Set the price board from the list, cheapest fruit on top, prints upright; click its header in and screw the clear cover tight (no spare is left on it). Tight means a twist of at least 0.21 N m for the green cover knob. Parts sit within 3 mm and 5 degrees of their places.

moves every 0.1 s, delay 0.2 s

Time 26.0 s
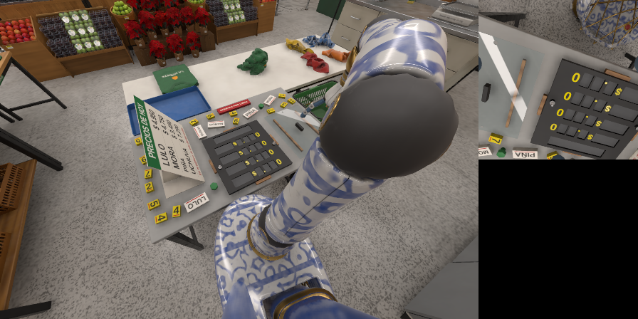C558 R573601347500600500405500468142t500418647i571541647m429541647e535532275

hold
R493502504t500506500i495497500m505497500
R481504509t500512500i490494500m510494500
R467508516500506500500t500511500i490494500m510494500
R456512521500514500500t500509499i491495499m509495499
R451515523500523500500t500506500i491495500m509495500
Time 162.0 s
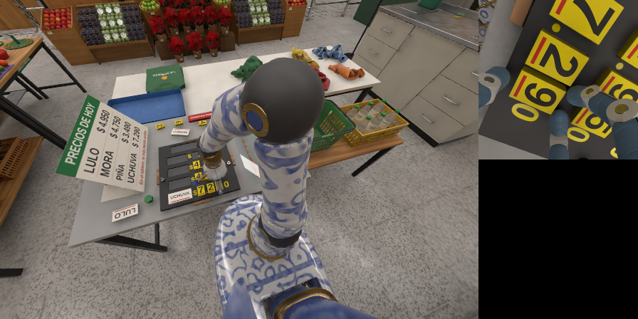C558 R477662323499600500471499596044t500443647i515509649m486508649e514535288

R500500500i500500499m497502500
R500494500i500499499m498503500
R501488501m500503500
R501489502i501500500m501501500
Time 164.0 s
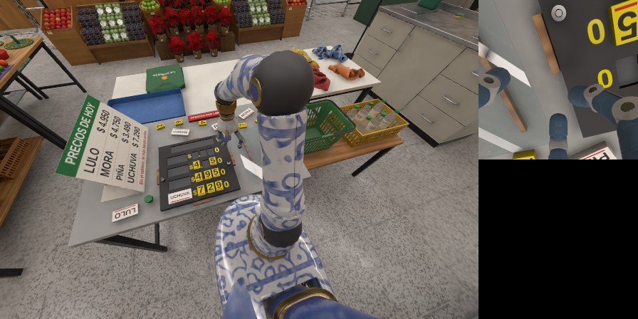C558 R489648369499600499410499544047t500444646i517510647m483510647e518540305

R514505555502468500500
R514509556502472500500
R514515556501477500500
R512521550501483500500
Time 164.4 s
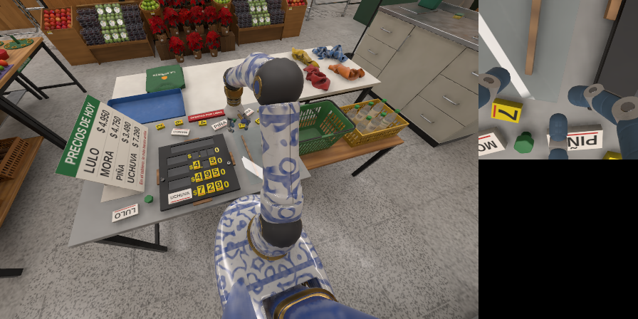C558 R495649392498600499400498498047t500444646i517510647m483510647e521550321

R508525535501491500500
R504524519
R501514508
R499505502
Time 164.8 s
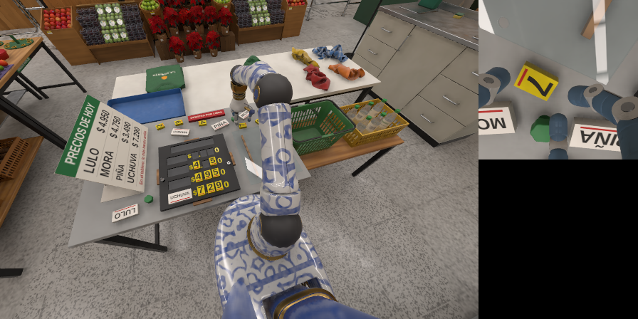C558 R499658410498600498403498477047t500444646i517510647m483510647e523565337

hold
hold
hold
R499502500501500500500
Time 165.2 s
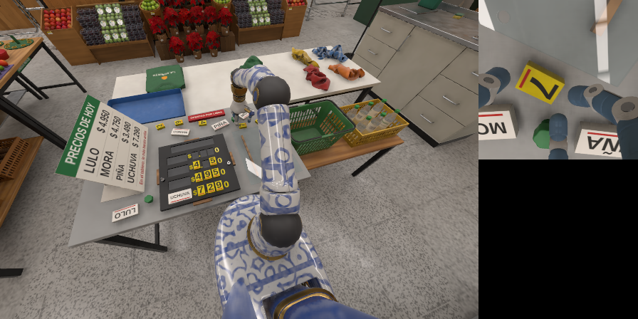C558 R499661411498600499403498477047t500444646i517510647m483510647e522568339

R498506501
R498509501
R499511501
R500510500
R500508500
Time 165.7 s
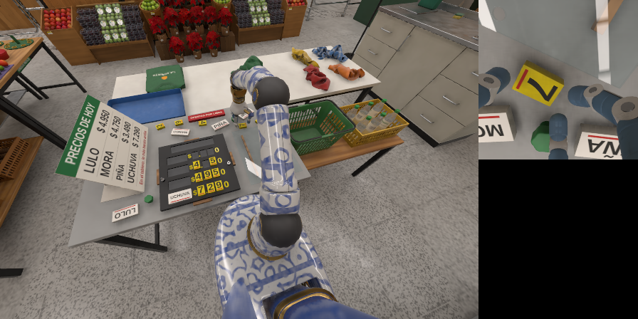C558 R498663411499600500403499477047t500444646i517510647m483510647e522569339

hold
hold
hold
Rt500508500i497498500m503498500
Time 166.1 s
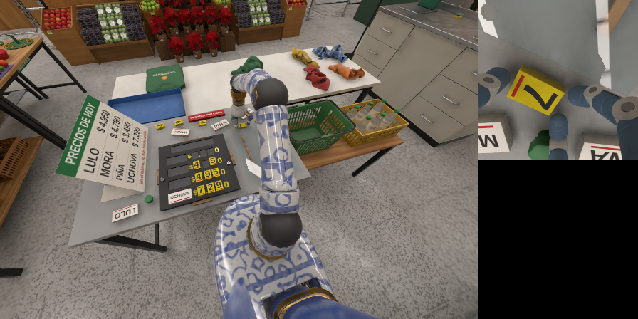C558 R498666411499600500403499478047t500444646i517510647m483510647e522570340

hold
Ri497498500
Ri497498500m503498500
Rt500503500i497498500
Rt500504501i497498500m503498500
Rt500505501i497498500m503498500
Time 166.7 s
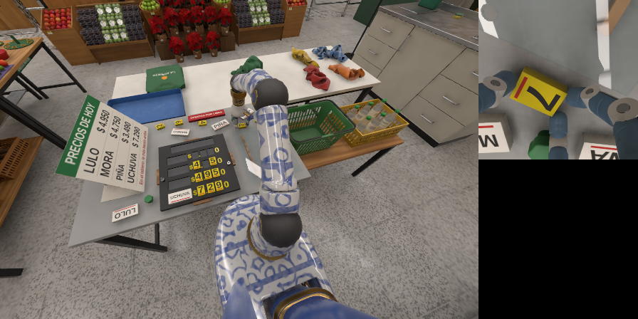C558 R498666411498600500403499478038t500450646i514508648m486508647e522570340

Ri497497500m503497500
Rt500505500i497497499
Rt500505499m503496499
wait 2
R500495500
R500488498
R496477493500502500500
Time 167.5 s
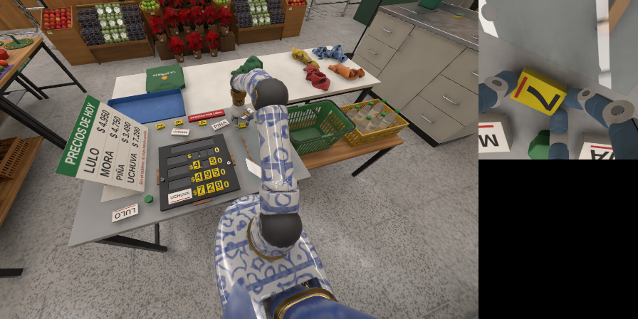C558 R498666411499600500403499478035t500451647i512508648m488507649e522570340

R491471486500504500500
R482472473500513500500
R474478462500523500500
R470485457500530500500
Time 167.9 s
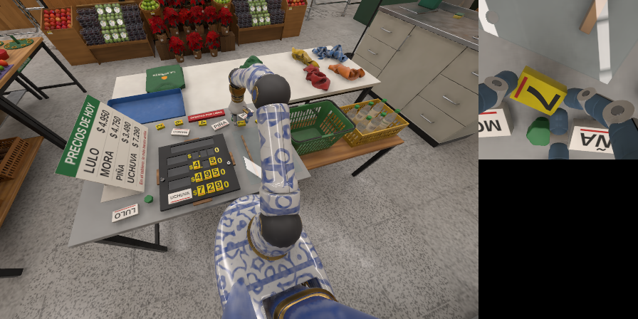C558 R497658409499600500402499480035t500451647i512508648m488507649e521565336

R471492458500534500500
R473496460500537500500
R473498461500538500500
R473500461500537500500
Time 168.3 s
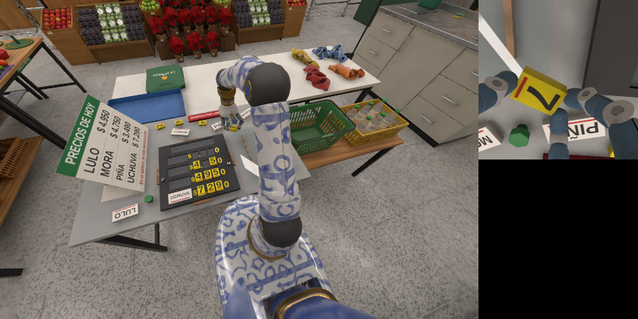C558 R485651392499600502402499520035t500451647i512508648m488507649e515552323

R473500461499537500500
R473501460499537500500
R472502458499535500500
R471504457500531500500
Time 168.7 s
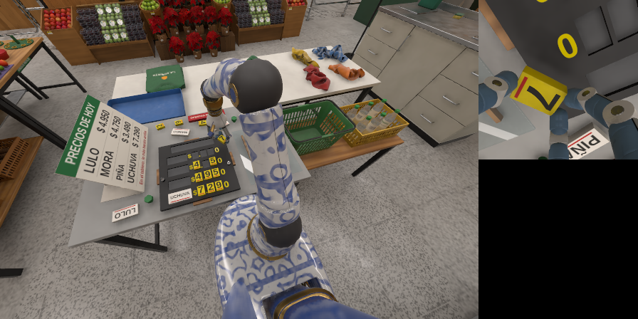C558 R474651375501600502427499569035t500451647i512508648m488507649e508546312

R471508458500526500500
R478514467499516500500
R486519479499506500500
R494513491
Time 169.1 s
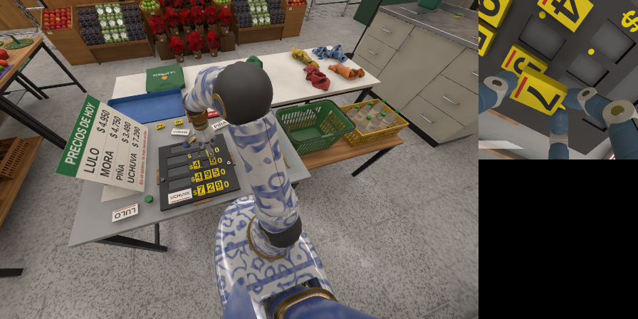C558 R463653357502600501465499594035t500451647i512508648m488507649e502543303

R498504497
hold
hold
R499502501500500501500
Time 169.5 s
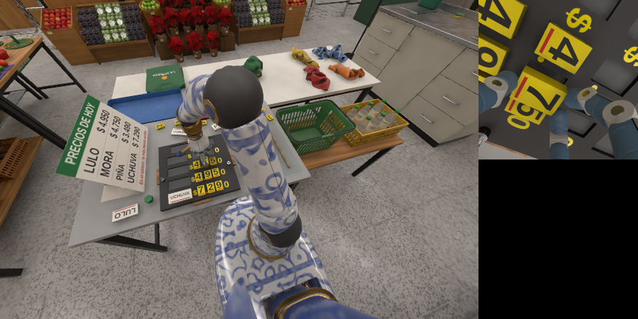C558 R459658351502600501470500596035t500451647i512508648m488507649e499544302

R499505501500500502500
R500507501
R500508500
R500508500
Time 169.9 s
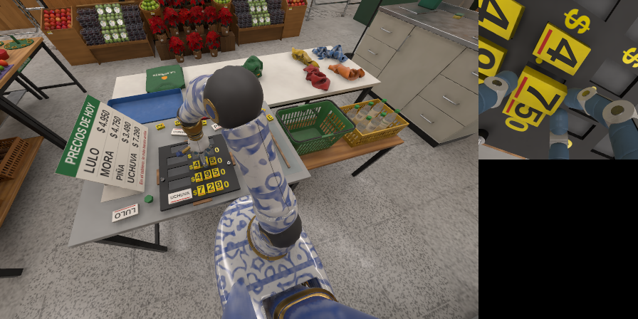C558 R459659351501600501471500596035t500451647i512508648m488507649e499544303

R500506500
R500503500
hold
hold
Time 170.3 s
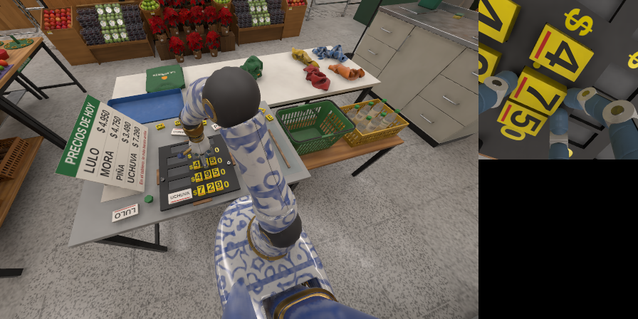C558 R459662351501600500470500596035t500451647i512508648m488507649e498545304

Rt500491500i503502500m497502500
Rt500489500
Rt500489499
Rt500496500i503501500m497502500
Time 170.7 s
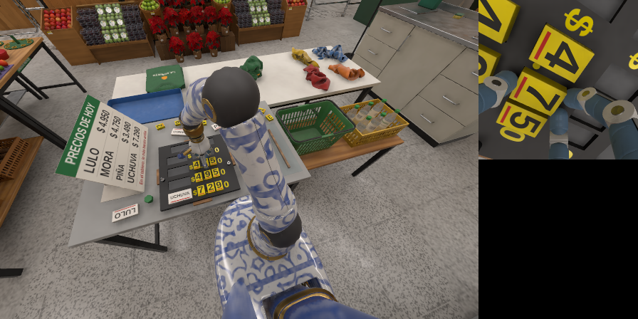C558 R459663351501600500470500596037t500449647i512508648m488508649e498546305

Rt500501500
Rt500504500i501500499m499500499
Rt500505499
Rt500502500
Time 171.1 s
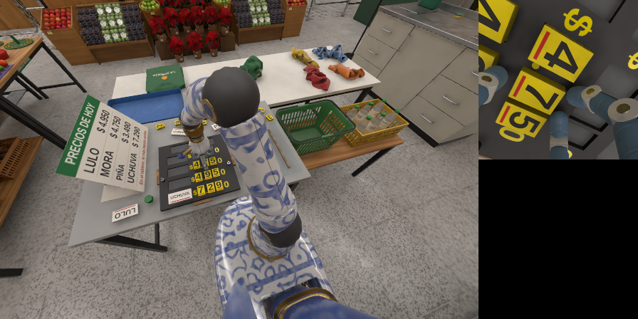C558 R459663351501600500470500596047t500441647i515509648m485510648e498546305

Ri501500499m499500499
Rt500498500
Rt500499500
hold
R500499500
R500494500
R502487502
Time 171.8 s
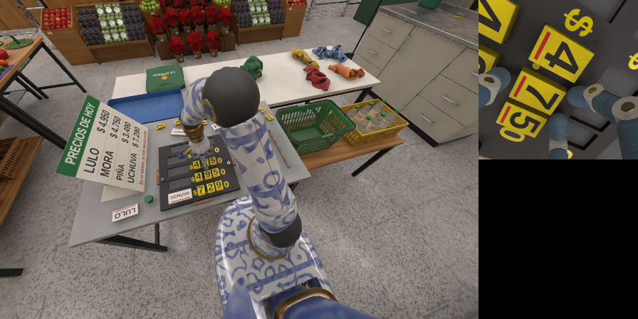C558 R459663351501600500470500596046t500444647i516509647m484509647e498546305

R511482510500497500500
R521481520499492500500
R532487531499482500500
R539495539500473499500
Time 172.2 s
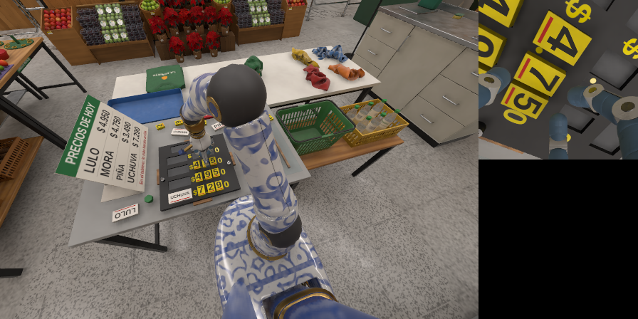C558 R461657354500600501467500594046t500444647i516509647m484509647e501544303

R541500540500466499500
R540501539500462500500
R538501537500460500500
R537500536500459500500
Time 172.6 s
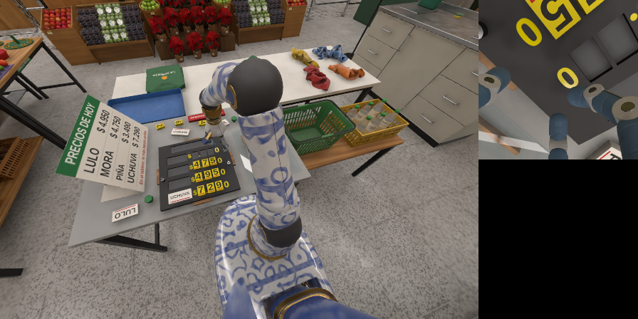C558 R477655370500600500432500573046t500444647i516509647m484509647e508545310

R536500535500458499500
R536501535501458500500
R536501535500459500500
R537500537500460500500
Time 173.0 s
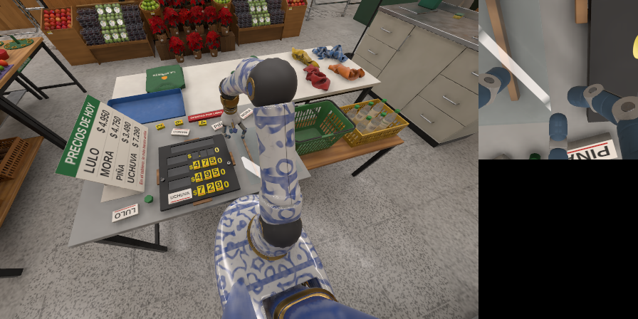C558 R492655386500600500402500521046t500444647i516509647m484509647e517549320

R538500538500460500500
R540501539500462500500
R542502541501466499500
R541505541501472499500
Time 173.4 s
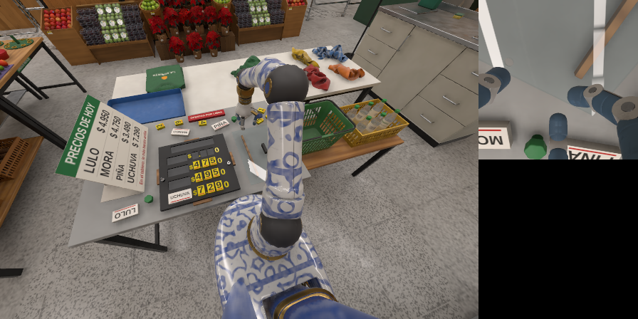C558 R508655402499600499407498463046t500444647i516509647m484509647e528557330

R532511532500483500500
R522516522500493500500
R511512511
hold
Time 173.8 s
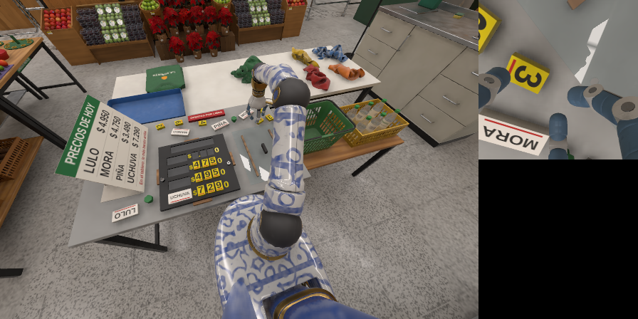C558 R523659417499600498425498434046t500444647i516509647m484509647e536570340

hold
R499499500501500500500
hold
R500500500
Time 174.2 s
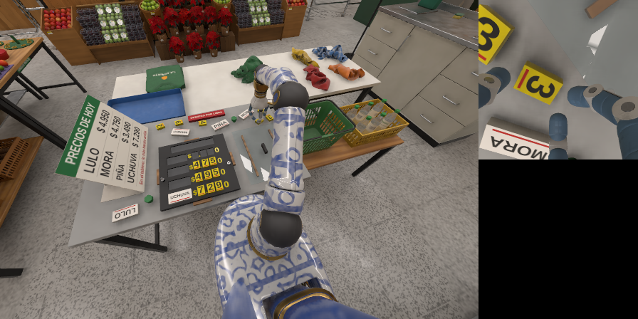C558 R525661419499600499425499434046t500444647i516509647m484509647e537574342

R499503500
R498506501
R498509501
R499511500
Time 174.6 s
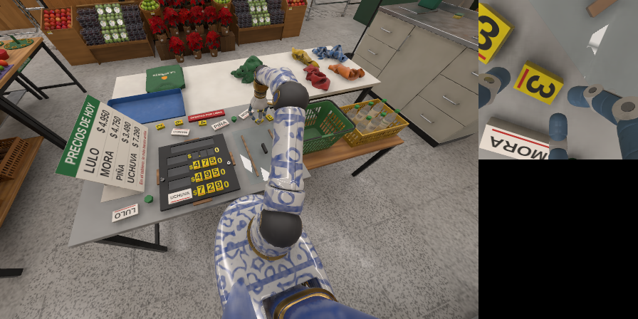C558 R524662419499600499425499434046t500444647i516509647m484509647e537574342

R500510500
R500508500
R500504500
hold
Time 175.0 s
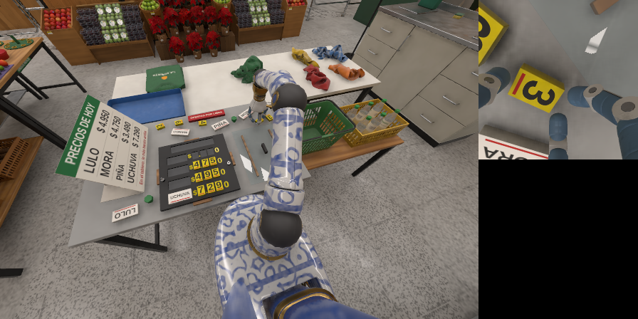C558 R524666419499600499425499434046t500444647i516509647m484509647e537576343

hold
R500500500t500507500i497498500m503498500
hold
Rt500506500i497498500m503498500
Ri497498500m503498500
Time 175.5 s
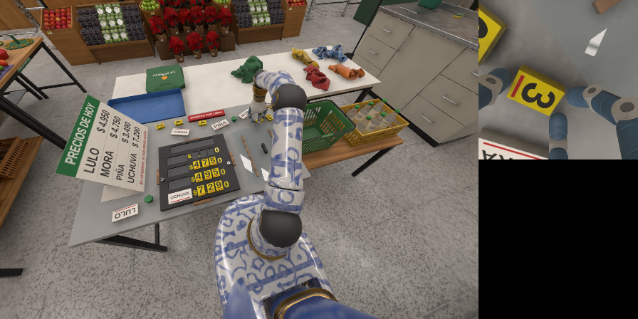C558 R524667419499600499425499434042t500448647i515508647m485509647e537576344

Rt500504500i497498500m503498500
Rt500505500i497498500m503498500
Rt500506499i497498500m503498500
Rt500507499i497498500
Ri497497500m503497500
Ri497496499m503496499
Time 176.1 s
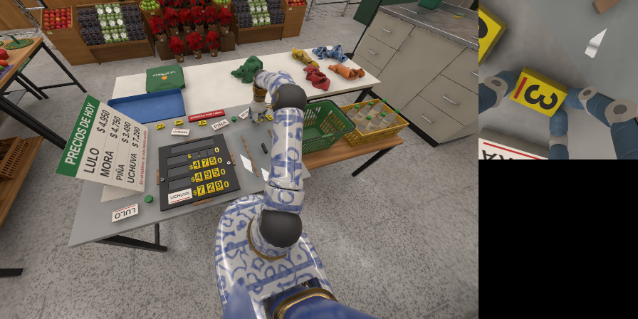C558 R524667419499600499425499434036t500451647i512508648m488508648e537576344

Rt500506500
hold
R500499500
R500494500
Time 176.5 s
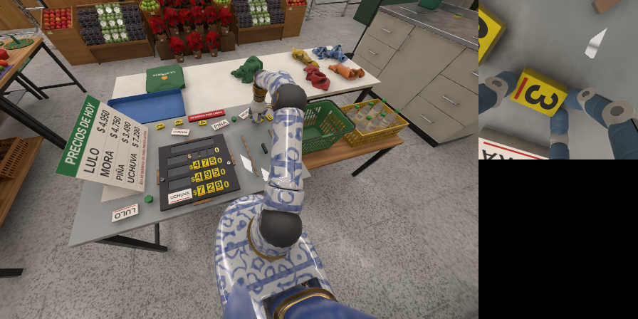C558 R524667419499600499425499434035t500451647i511508649m489508649e537576344

R500487499
R497477494501501500500
R492470486500505500500
R485467473500515500500
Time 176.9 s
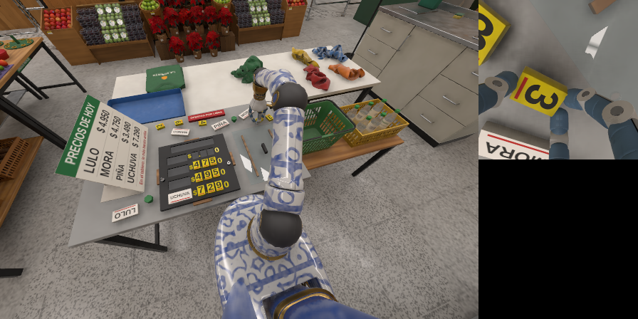C558 R524663419499600499425499434034t500451647i511508649m489508649e537575343

R479468464500525501500
R477470461500533501500
R478474462500537501500
R479476464499539501500
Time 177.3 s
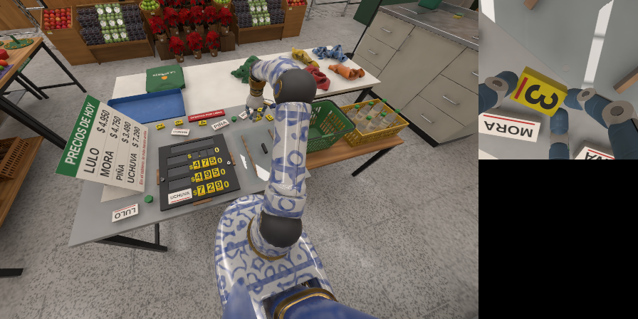C558 R517649407499600501410499456034t500451647i511508649m489508649e534561333

R480476465499540501500
R480476466499541501500
R480476467499541501500
R480476467500540501500
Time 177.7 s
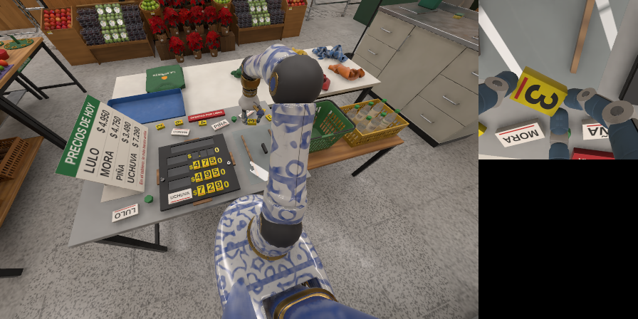C558 R509639392499600502401498511034t500451647i511508649m489508649e528547319

R480477466500540500500
R480477465499540500500
R479477465499540501500
R478478463500538501500
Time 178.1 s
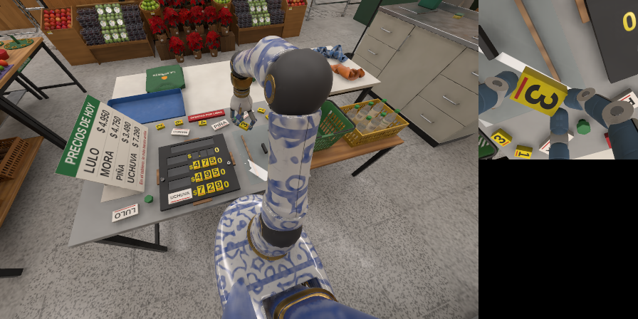C558 R501629378500600503424498565034t500451647i511508649m489508649e524539304

R477480461500533501500
R479484465499521501500
R483490472499509500500
R490495484
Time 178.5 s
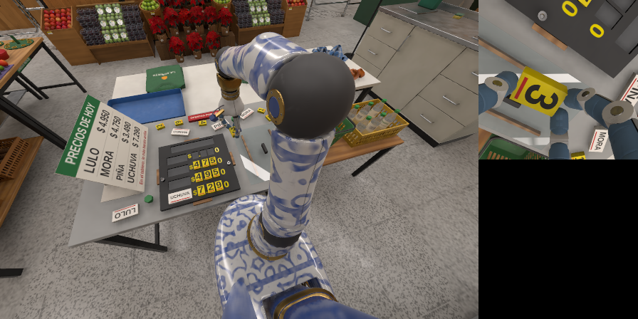C558 R492620362500600503465497594034t500451647i511508649m489508649e523534289

hold
hold
R500500500
hold
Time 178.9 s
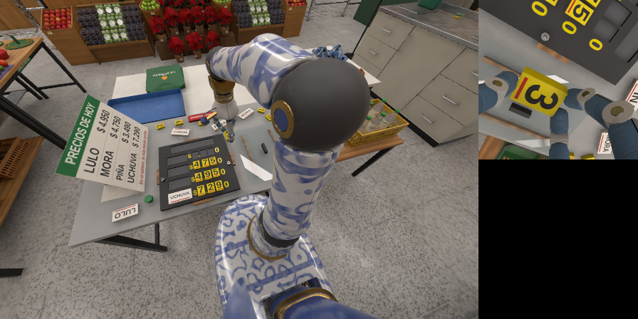C558 R489618356500600503469497595034t500451647i511508649m489508649e523533283

B500505500
B499514500
B499524500
B499533499
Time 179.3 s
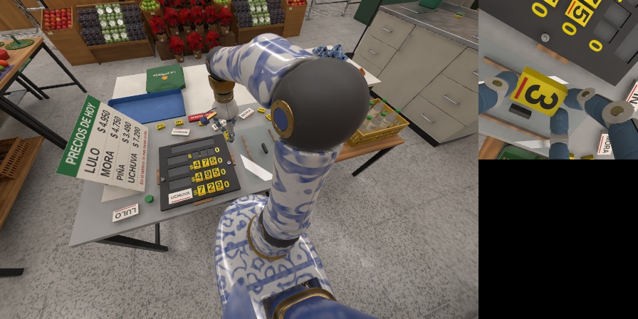C558 R488618356500600502469498595034t500451647i511508649m489508649e523533284

B499539499
B498544499
B498546499
B499546499
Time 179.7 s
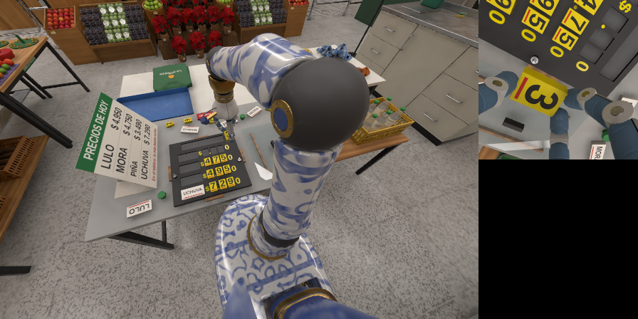C558 R489618356500600502469498595034t500451647i511508649m489508649e525533284

B499543500
B498538500
B499531500
B499522499
